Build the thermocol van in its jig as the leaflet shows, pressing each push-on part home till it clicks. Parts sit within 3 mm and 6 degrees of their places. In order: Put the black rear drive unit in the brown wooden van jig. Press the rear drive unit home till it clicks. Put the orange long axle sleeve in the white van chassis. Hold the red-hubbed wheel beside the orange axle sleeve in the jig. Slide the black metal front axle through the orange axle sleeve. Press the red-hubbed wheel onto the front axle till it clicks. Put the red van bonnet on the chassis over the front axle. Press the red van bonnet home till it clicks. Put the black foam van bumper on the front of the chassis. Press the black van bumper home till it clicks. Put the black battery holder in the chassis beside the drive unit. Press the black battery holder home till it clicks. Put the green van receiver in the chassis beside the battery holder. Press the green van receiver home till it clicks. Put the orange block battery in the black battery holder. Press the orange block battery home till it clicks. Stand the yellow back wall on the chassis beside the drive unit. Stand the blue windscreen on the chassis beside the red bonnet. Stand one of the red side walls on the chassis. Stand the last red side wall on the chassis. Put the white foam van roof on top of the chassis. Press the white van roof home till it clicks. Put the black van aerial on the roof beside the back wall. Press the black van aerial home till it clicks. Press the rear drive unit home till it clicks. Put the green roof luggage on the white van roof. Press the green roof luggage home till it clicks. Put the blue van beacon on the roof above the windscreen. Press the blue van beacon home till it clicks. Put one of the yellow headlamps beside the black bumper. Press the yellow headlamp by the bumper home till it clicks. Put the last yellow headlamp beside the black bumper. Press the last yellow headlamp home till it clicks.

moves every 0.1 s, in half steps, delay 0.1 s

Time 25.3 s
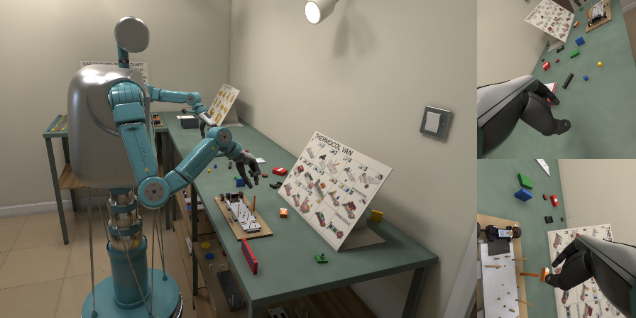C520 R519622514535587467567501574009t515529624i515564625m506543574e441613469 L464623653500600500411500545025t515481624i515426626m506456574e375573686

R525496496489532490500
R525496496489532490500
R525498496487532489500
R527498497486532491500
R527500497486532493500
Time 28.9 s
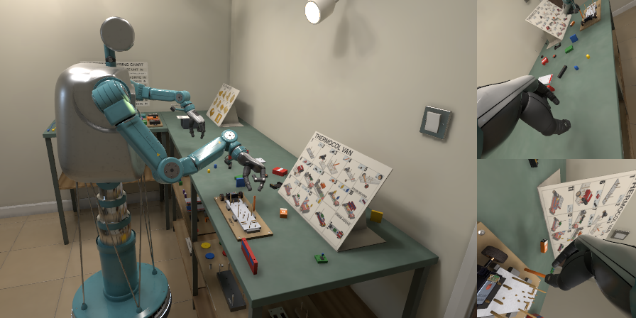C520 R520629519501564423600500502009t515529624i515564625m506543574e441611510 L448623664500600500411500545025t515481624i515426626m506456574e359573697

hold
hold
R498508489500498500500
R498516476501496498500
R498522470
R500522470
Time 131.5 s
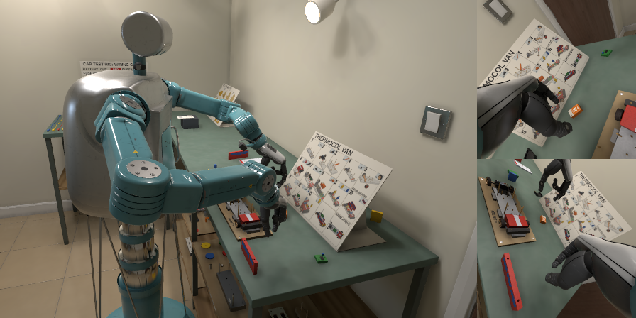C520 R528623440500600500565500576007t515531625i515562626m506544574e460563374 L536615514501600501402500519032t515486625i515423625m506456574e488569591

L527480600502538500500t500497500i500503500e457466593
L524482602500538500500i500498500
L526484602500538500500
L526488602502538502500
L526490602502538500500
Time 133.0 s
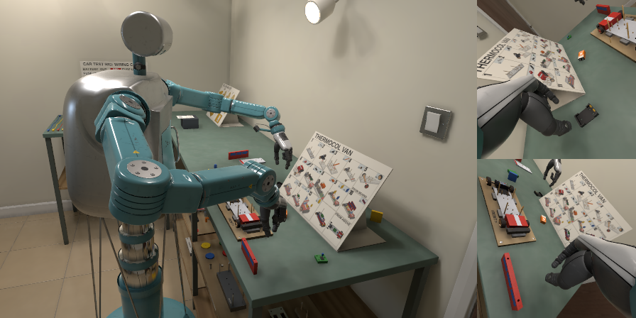C520 R528623440500600500565500576007t515531625i515562626m506544574e460563374 L552629574502600501443500582029t516483625i515423625m506457574e473571613

L500524500
L500510500
hold
hold
hold
L502524500498502502500
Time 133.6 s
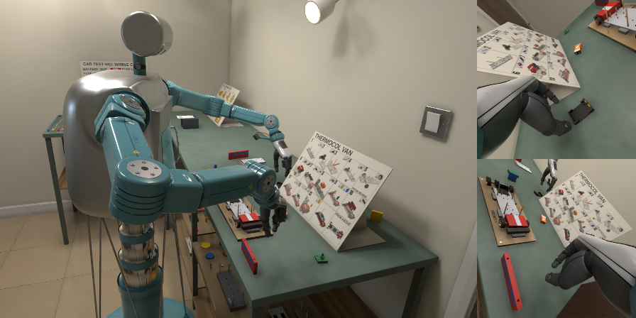C520 R528623440500600500565500576007t515531625i515562626m506544574e460563374 L552634574502600502443500582029t516483625i515423625m506457574e473572612

L504548498
L502556498498500502500
L500546500
L500534502
L500522500
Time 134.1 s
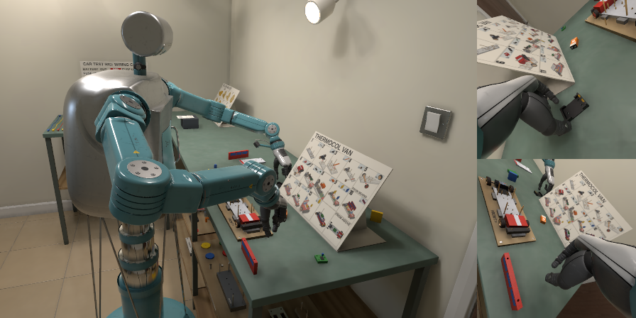C520 R528623440500600500565500576007t515531625i515562626m506544574e460563374 L553645574501600500444500583029t516483625i515423625m506457574e474579607

L500512500
hold
L500502500
Lt499500500
Lt500497500i500502500
Lt500491500i500508500
Lt500488500i500512500
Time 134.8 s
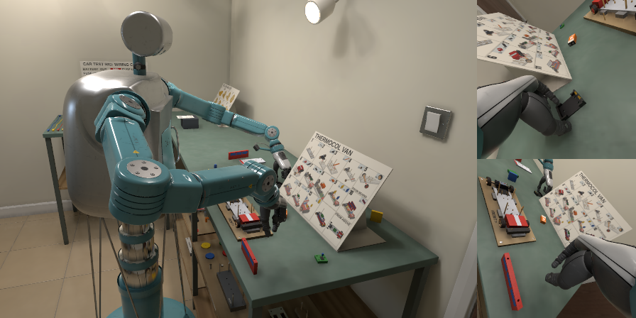C520 R528623440500600500565500576007t515531625i515562626m506544574e460563374 L553647574501600500444500583028t516483625i515424625m506457574e474579607

Lt500488500i500512500
Lt499488500i500511500
Lt500497499i500503499
Lt500493497i501506497m500500498
Lt501490496i502509496m500500497
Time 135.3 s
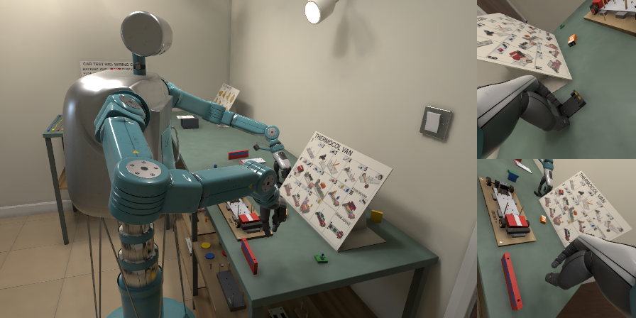C520 R528623440500600500565500576007t515531625i515562626m506544574e460563374 L553647574501600500444500583017t515476625i515432626m506457574e474579607

L500500500
L500484500500502500500t501488498i501510498m500500497
L500466500500504500500m500500497
L494444498500516500500
L488432493500530500500i501511498m500500497e507466511
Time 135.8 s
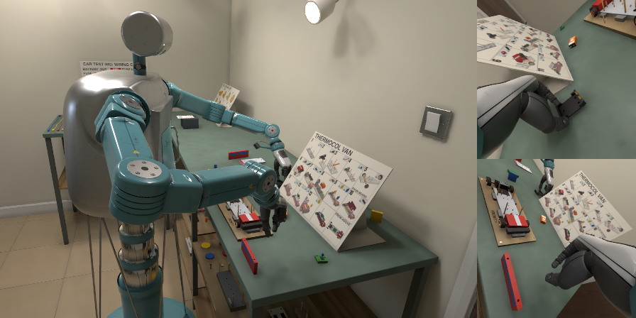C520 R528623440500600500565500576007t515531625i515562626m506544574e460563374 L553642574501600500446500584016t516475624i515432625m506457569e474576609

L479428486500536500500
L469434482500538502500m500500497
L460440475500538502500
L454446470500538502500m500500497
L450452466498536502500
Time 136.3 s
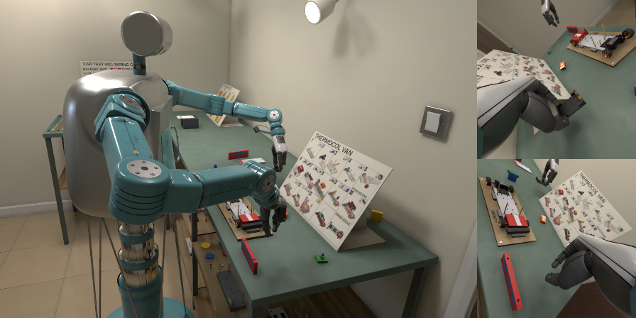C520 R528623440500600500565500576007t515531625i515562626m506544574e460563374 L545625569501600500477500597015t516475625i515432625m506457566e474569612

L449458462498536502500
L447464460500538500500m500499499
L445468458500538500500e500486506
L445472452500536502500
L448476448500536502500
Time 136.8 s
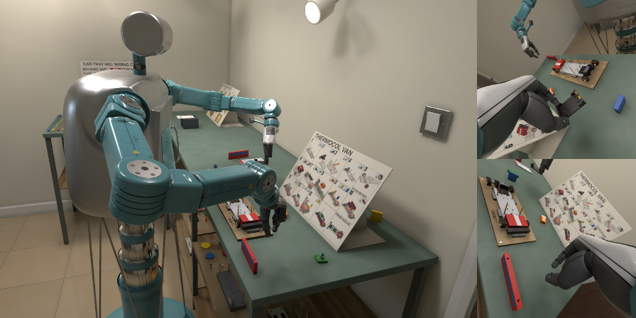C520 R528623440500600500565500576007t515531625i515562626m506544574e460563374 L530614559501600500511500599016t516475625i515432625m506456563e474566614

L450482444500538502500
L454486440500538502500
L459490437500536502500
L461494435498536500500
L465498431498538500500e533500458
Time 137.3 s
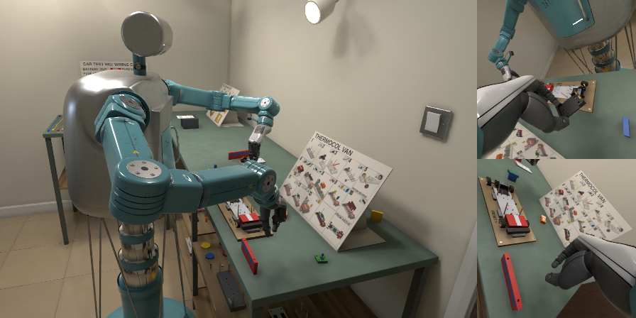C520 R528623440500600500565500576007t515531625i515562626m506544574e460563374 L518610543501600500544500590016t516475625i515432625m506456563e479567608

L471500430500536500500
L478504426500536500500
L480510426500536502500
L481518426500536502500
L485524429500538500500
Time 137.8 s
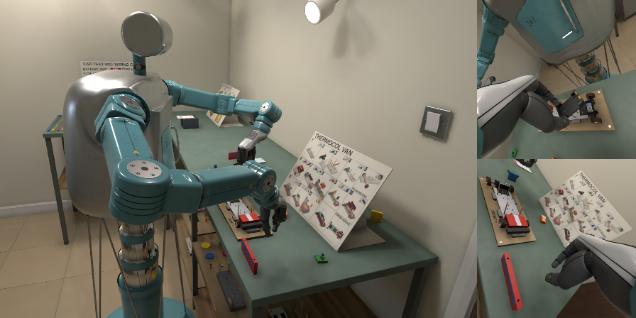C520 R528623440500600500565500576007t515531625i515562626m506544574e460563374 L510611523500600500572500569016t516475625i515432625m506456563e489568591

L487530431500538500500t500490497i502512497m500499499
L489538435500536500500
L492550447498536500500e514512425
L495562462498534498500
L498574480500524498500
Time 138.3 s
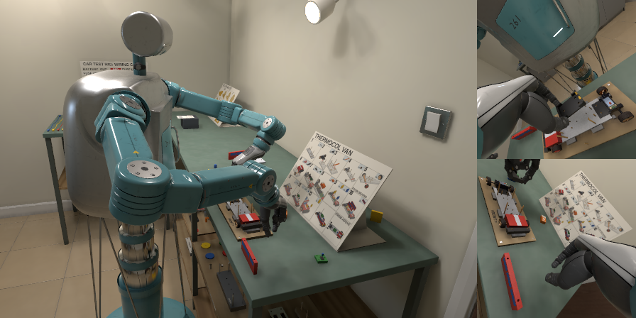C520 R528623440500600500565500576007t515531625i515562626m506544574e460563374 L507622507499600499591501541017t515475624i515432625m506455562e493572570

L499580492500512500500
L500566498500504500500
L500546500500502498500
L500524500
hold
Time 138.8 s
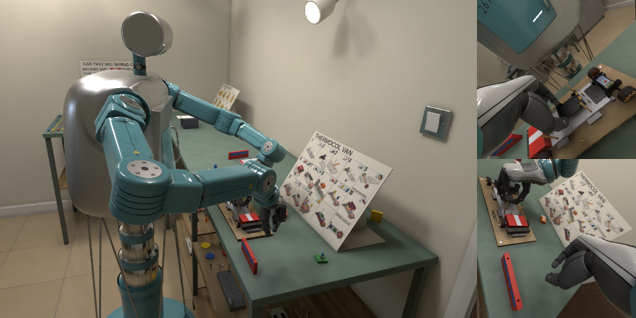C520 R528623440500600500565500576007t515531625i515562626m506544574e460563374 L507639505500600500595500532017t515475624i515432625m506455562e491579565

hold
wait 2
L502500498500498500500
L502504496502496502500
L502506496502494502500
L502506498
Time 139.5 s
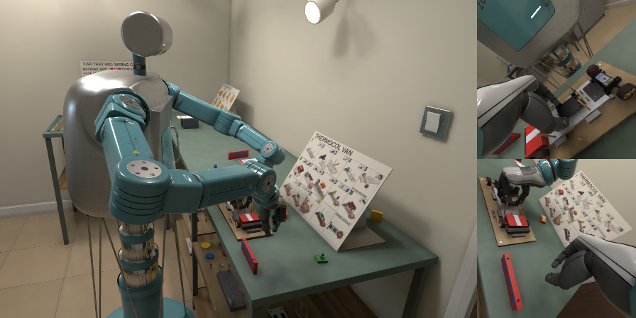C520 R528623440500600500565500576007t515531625i515562626m506544574e460563374 L508640505499600500594501534017t515475624i515432625m506455562e491579564

L500506500
L500506500
L500506500
L500506500
hold
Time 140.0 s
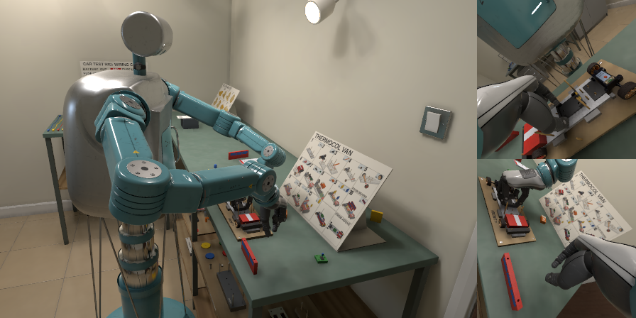C520 R528623440500600500565500576007t515531625i515562626m506544574e460563374 L508641504499600500594501535017t515475624i515432625m506455562e490580563

L500502500
hold
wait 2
Lt501495499i501505499
Lt500499500i500501500
Lt500501500i500499500
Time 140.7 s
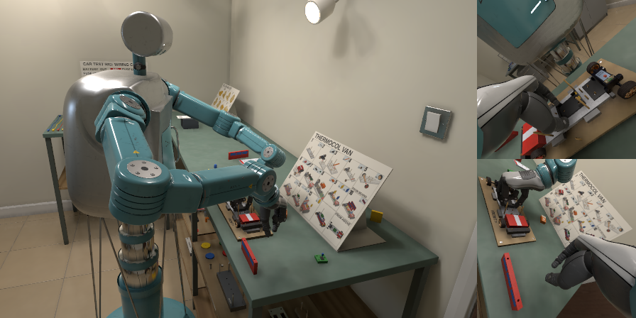C520 R528623440500600500565500576007t515531625i515562626m506544574e460563374 L508642504499600500594501535018t515476624i515431626m506455562e490580563

Lt500502500i500498500
Lt500502500i500498500
Lt500503500i500497500
Lt500504500i500495500m500501504
Lt500503500i500496500m500502507
Lm500501508
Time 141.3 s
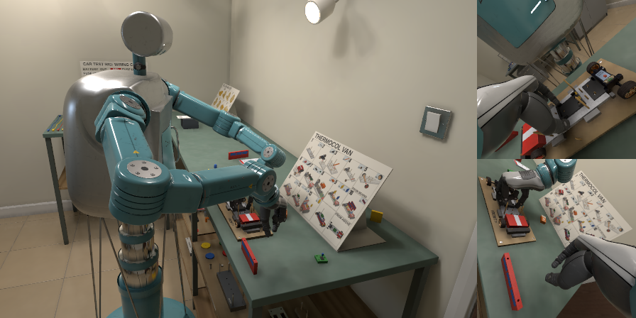C520 R528623440500600500565500576007t515531625i515562626m506544574e460563374 L508642504499600500594501535025t515480624i515426626m506456566e490580563

Lm500501507
L500490500m500500505
L500474500
L483470509
L452480522m500500501e498496554
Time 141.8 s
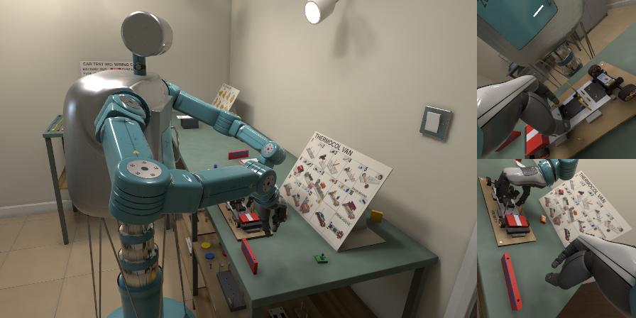C520 R528623440500600500565500576007t515531625i515562626m506544574e460563374 L506637505499600500594500535025t515481624i515425626m506457573e491579566

L446502526500500502500
L467524516
L488530505
L496518502
hold
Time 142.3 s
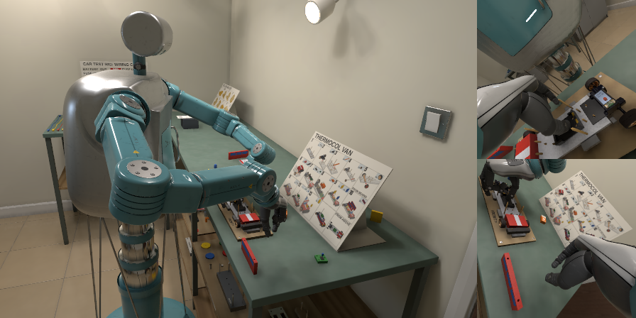C520 R528623440500600500565500576007t515531625i515562626m506544574e460563374 L499641509499600500594501535025t515481624i515425626m506457574e489581573

hold
hold
L500506500
L500510500
L500512500t501500501
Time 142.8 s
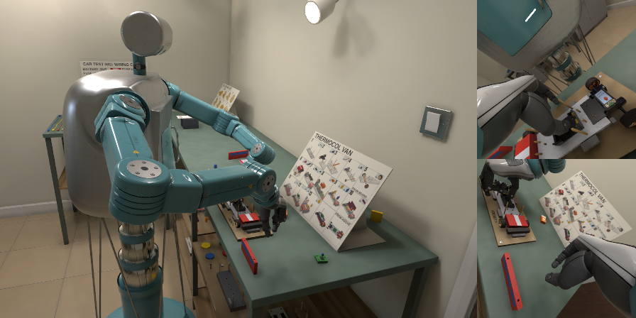C520 R528623440500600500565500576007t515531625i515562626m506544574e460563374 L499641509499600500594501535025t515481624i515425626m506457574e489581573

L500514500
hold
L500514502
L500516502
hold
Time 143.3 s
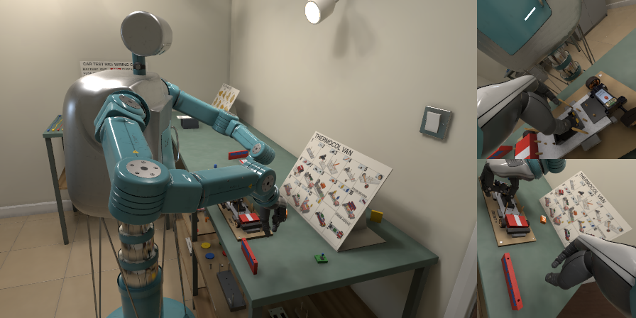C520 R528623440500600500565500576007t515531625i515562626m506544574e460563374 L499641508500600501594500535025t516481625i515425626m506457574e489581573

hold
Lt499501500
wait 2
L499482508
L495466520
L484472547
L475494570
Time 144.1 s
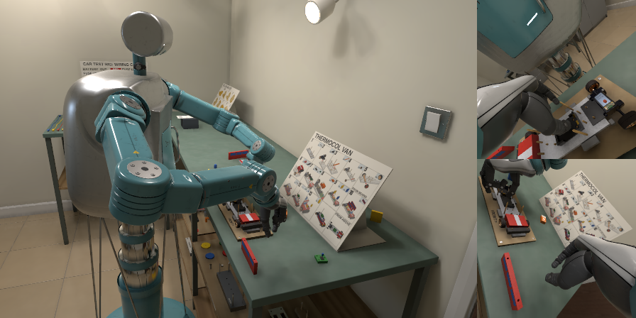C520 R528623440500600500565500576007t515531625i515562626m506544574e460563374 L498637511499600500594501535026t515482625i515425626m506457574e488580579

L480514557
L490526525
L498522506
hold
hold
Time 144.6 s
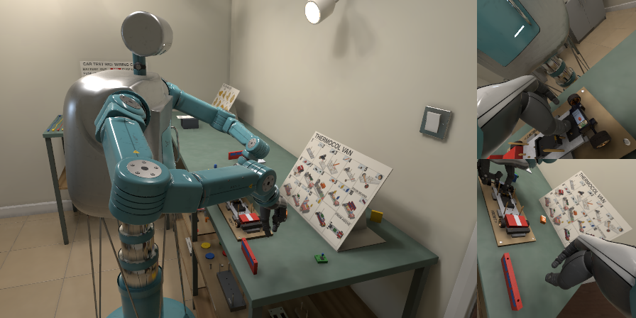C520 R528623440500600500565500576007t515531625i515562626m506544574e460563374 L495640521499600500594501535026t515482625i515425626m506457574e485582586

hold
L500502500
L500508498
L500512500
L502512500
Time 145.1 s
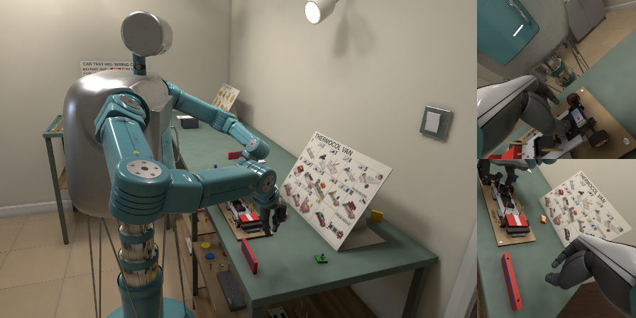C520 R528623440500600500565500576007t515531625i515562626m506544574e460563374 L495641521499600500594501535026t515482625i515425626m506457574e485582586

L500514502
L500516502
Lt499500500
hold
L498516502
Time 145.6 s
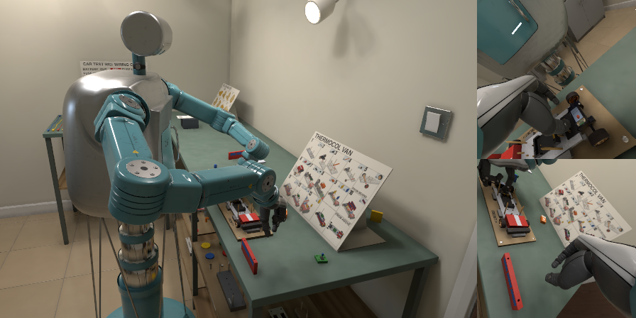C520 R528623440500600500565500576007t515531625i515562626m506544574e460563374 L495641521500600501594499535024t516480624i515425626m506457574e485582586

L498518502
Lt499501501
hold
Lt499502501
Lt498502501
hold
R503498488498498498500t500496500i500505500 L500502502
R507496466496496496500t500490500i500510500 L500476502
R510494441494494494500t500487500i500513500 L502454504498490504500
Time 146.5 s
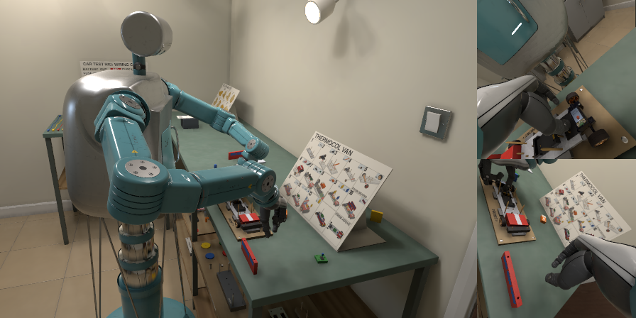C520 R529622435502600498563500578015t515526625i515568626m506544574e459562373 L495638521499600500593500536026t514482625i515425626m506457574e485582586

R512494419495490492500 L503450508500476502500t501500500
R513496409493488491500 L507460515500466502500
R515502407493488489500 L510468523500462502500t501499499
R517506409493490489500 L512472529500462500500
R515508407491490489500 L514476531500462500500
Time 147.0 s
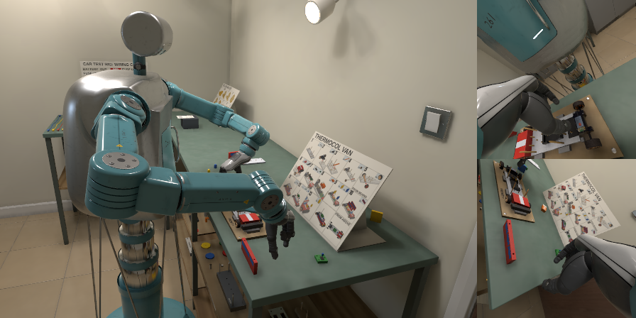C520 R532622414511599493556499583027t515518624i515576626m506544574e451558370 L497629526499600500579501561025t515481624i515425626m506457574e482578597

R513510407491488489500 L514480533500462502500e476484548
R515514409493488489500 L515484535500462502500
R515522409493488487500 L515486535500462500500
R513528409493488487500 L515486535500464500500
R513534413493488487500 L515488537500464500500
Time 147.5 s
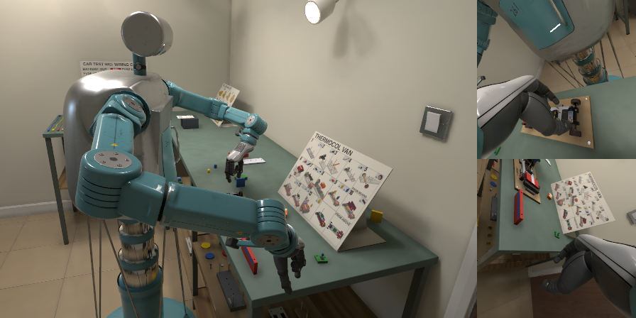C520 R537628386523597489546499589027t515518624i515576626m506544574e450558370 L502624536498600500550501586025t515481624i515425626m506457574e475574609

R512544419493488487500 L517490537500462500500
R511548435493490489500 L517492537500462500500
R507544456494492494500 L517492537500462500500
R504530476496496496500 L515492539502462500500
L515494539502464500500
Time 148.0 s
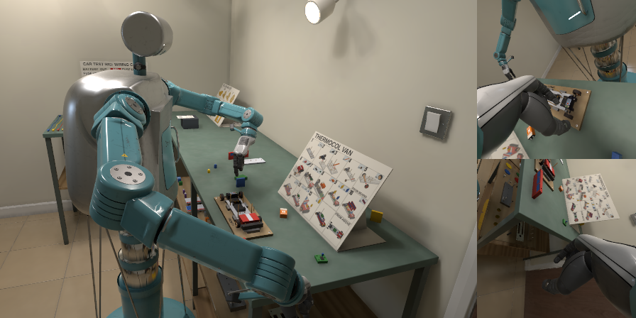C520 R539637373531594487539500592027t515518625i515576626m506544574e454565372 L506621545498600500520501598025t515481624i515425626m506457574e465572619

L515494539500464500500
L515496539500462500500e466482528
L517496537500462500500e468480526
L517498537500464500500
L515498539500464500500
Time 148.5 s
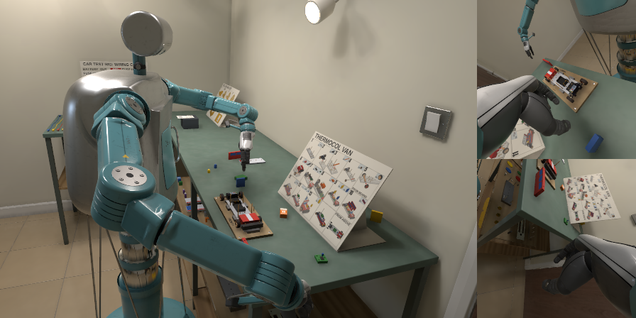C520 R539637373531594487539500592027t515518625i515576626m506544574e454565372 L510620556498600499486500599025t515481624i515425626m506457574e457567626

L515498539500462500500
L517500539502462500500
L517502537502462500500
L517502537500462500500
L515504539500464500500
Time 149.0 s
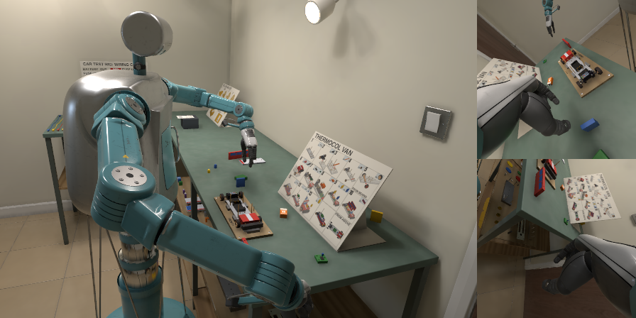C520 R539637373531594487539500592027t515518625i515576626m506544574e454565372 L515620566498600499452500588025t515481624i515425626m506457574e449565631

L515506539500464500500
L515508537502462500500
L514510531502466498500
L510510523500476498500
L505508514500486500500
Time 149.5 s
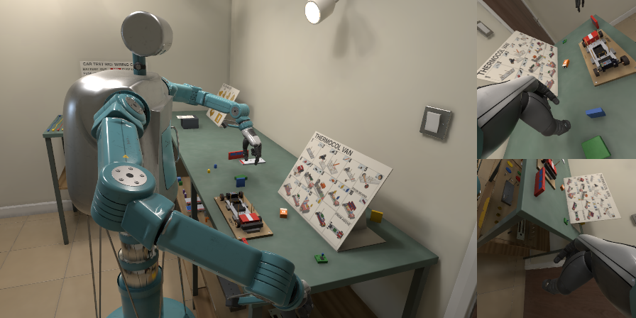C520 R539637373531594487539500592027t515518625i515576626m506544574e454565372 L519622575499600499428500569025t515481624i515425626m506457574e444563633

hold
hold
hold
B499500503
B495500514
B490500528
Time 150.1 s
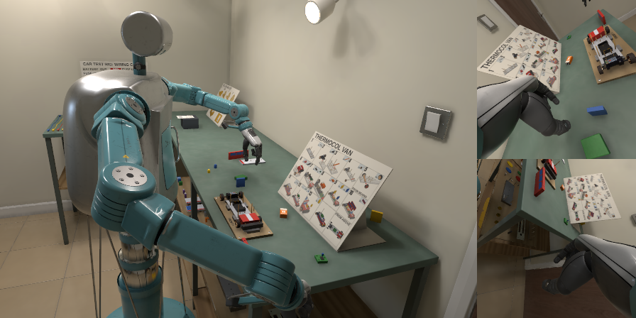C520 R540638375531594487538500593027t515518625i515576626m506544574e455565373 L517623577498600499425499566025t515481624i515425626m506457574e441563633

B486499542
B482499553
B479499562
B477498568
B476498570
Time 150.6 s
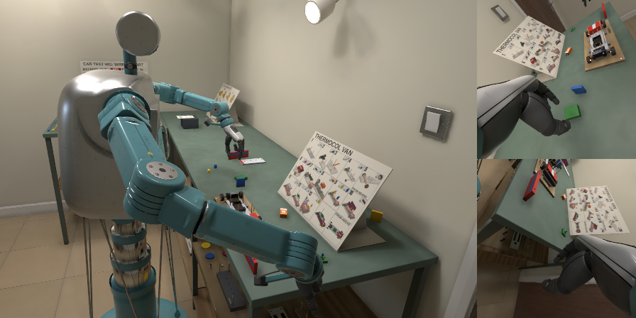C520 R552638400533594493520500598027t515518625i515576626m506544574e471565383 L492623594499600499414499551025t515481624i515425626m506457574e402563634

B476498569
B477499566
B480499559
B483499549
B488499537
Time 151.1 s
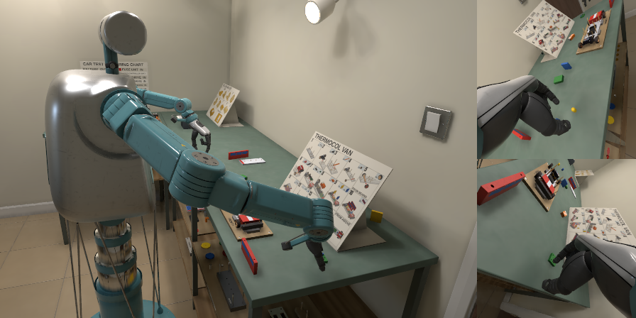C520 R561637435534594501495500600027t515518624i515576626m506544574e486565398 L454623608499600498404500528025t515481624i515425626m506457574e359563626

R501502498 B492500523
B497500509
hold
hold
hold
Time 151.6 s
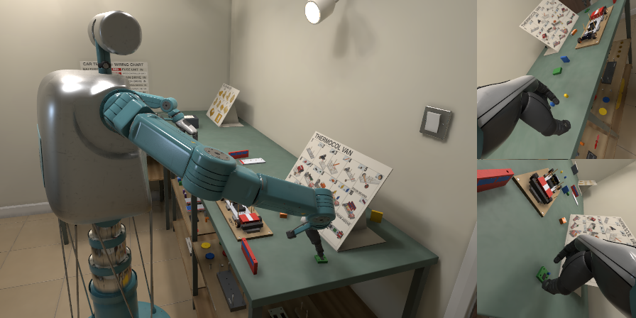C520 R562638443534594503489500599027t515518625i515576626m506544574e488565401 L445623610499600498403499523025t515481624i515425626m506457574e352563623

hold
hold
hold
hold
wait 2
R509516508
